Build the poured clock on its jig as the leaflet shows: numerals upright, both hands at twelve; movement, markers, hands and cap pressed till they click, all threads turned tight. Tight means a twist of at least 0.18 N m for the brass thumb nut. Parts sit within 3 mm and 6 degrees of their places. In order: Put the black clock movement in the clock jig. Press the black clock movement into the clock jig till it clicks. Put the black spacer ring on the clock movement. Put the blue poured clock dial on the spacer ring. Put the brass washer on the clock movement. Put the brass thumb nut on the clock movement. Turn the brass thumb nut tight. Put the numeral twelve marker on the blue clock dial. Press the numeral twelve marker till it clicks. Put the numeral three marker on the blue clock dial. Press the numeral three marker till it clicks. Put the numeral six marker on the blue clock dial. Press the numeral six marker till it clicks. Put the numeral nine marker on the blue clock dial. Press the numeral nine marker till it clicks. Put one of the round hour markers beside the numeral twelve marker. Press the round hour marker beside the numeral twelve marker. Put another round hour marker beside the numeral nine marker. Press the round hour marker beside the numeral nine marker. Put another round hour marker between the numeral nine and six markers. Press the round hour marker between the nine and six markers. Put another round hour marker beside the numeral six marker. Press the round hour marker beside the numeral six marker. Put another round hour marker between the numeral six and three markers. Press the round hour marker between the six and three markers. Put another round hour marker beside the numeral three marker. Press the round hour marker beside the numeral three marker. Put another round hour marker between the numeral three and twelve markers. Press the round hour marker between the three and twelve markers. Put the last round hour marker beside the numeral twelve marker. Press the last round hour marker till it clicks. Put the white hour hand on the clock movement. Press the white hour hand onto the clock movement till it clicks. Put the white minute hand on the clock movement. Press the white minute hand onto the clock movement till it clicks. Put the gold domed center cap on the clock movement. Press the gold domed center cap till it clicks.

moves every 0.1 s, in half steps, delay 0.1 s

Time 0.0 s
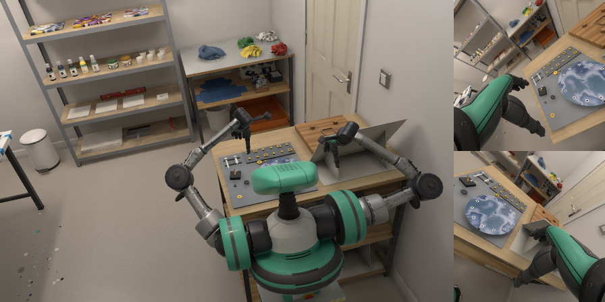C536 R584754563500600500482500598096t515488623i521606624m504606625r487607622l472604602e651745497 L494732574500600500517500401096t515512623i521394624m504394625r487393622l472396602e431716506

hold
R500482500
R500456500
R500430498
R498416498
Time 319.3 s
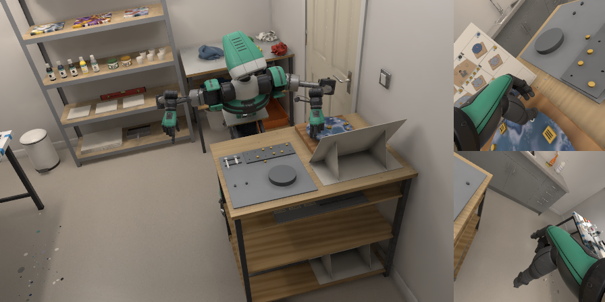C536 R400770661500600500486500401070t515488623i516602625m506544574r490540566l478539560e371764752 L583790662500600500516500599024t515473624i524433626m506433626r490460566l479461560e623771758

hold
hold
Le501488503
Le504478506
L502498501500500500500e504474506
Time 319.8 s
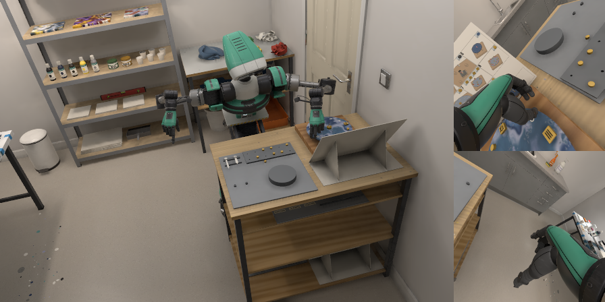C536 R400770661500600500486500401070t515488623i516602625m506544574r490540566l478539560e371764752 L583790662500600500517500599024t515473624i524433626m506433626r490460566l479461560e623770758

Le502478505
hold
hold
hold
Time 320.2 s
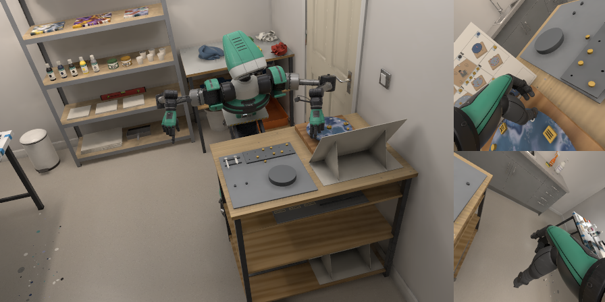C536 R400769661500600500486500401070t515488623i516602625m506544574r490540566l478539560e371763752 L584790662500600500517500599024t515473624i524433626m506433626r490460566l479461560e624766759

hold
L455498492500502500500
L408498483500506500500e484500444
L384500479500508500500
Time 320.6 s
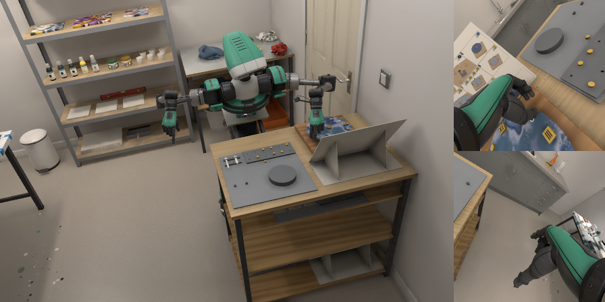C536 R400769661500600500486500401070t515488623i516602625m506544574r490540566l478539560e371763752 L581790662500600500517500599024t515473624i524433626m506433626r490460566l479461560e623766757

L387500478500506500500
L389500478500506500500
L389498478498506499500
L389500478498506499500e454496423
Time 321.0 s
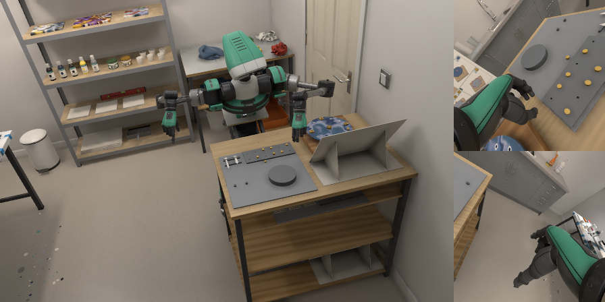C536 R399770661500600500486500401070t515488623i516602625m506544574r490540566l478539560e371763752 L557790657500600500522500598024t515473624i524433626m506433626r490460566l479461560e617767742

L389500478500506500500e447492424
L388500480500508500500e441494428
L388498480500508500500e437494433
L390500481497506501500e431494436
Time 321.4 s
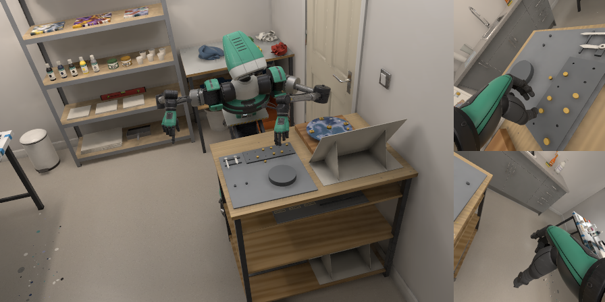C536 R400769661500600500486500401070t515488623i516602625m506544574r490540566l478539560e371764752 L533790653500600501527499596024t515473624i524433626m506433626r490460566l479461560e606766726

L392506480497506501500e430498443
L407526483499506502500e437506455
L425550487500504500500
L457554493
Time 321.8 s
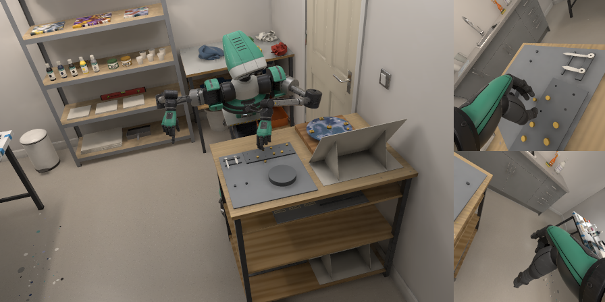C536 R399770661500600500486500401070t515488623i516602625m506544574r490540566l478539560e371763752 L511792650500600500531499595024t515473624i524433626m506433626r490460566l479461560e591765714

L484546497
L498526499
L502512501
L500502500
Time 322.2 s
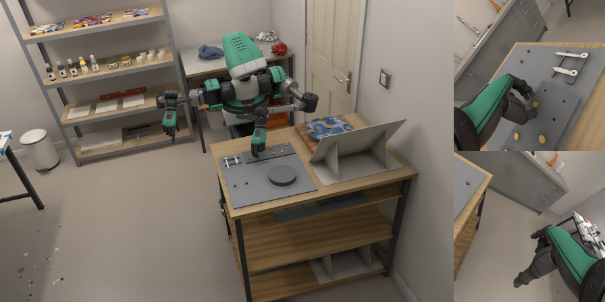C536 R400770661500600500486500401070t515488623i516602625m506544574r490540566l478539560e371763752 L505802649500600500532499595024t515473624i524433626m506433626r490460566l479461560e587769712

hold
hold
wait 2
L502502501
L502506501
